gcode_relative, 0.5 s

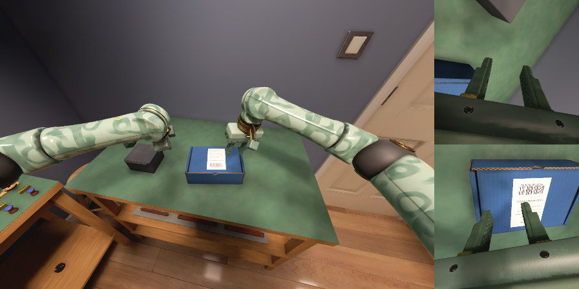R 540 -75 161, 10 21 -97, -24 95 18, 40. L 595 191 180, 62 18 -76, 73 22 64, 40. Base. Camera 165 -2 541, 74 -2 -68, -2 -100 0

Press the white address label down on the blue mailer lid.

T1 G91 G1 X3.0 Y-71.8 Z15.1 A-1.7 B5.2 C-3.3 S40.0
